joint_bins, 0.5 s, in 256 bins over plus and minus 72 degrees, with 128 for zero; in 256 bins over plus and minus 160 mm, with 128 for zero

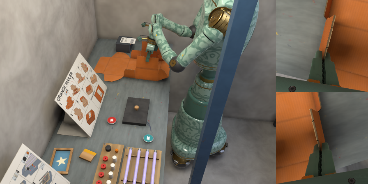R joints 16 -7 -22 105 46 -149 77, 415 -125 960, 17 -16 -97, -1 -99 16, 2. L joints 36 9 -54 98 77 -145 111, 417 66 960, 18 16 -97, -1 -99 -16, 2. Torso joints 458. Base. Camera 251 1500 1968, 12 -74 -67, -99 -16 1

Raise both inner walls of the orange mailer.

123 143 150 138 150 138 111 1 116 153 144 146 123 159 99 0 128 128 128 128
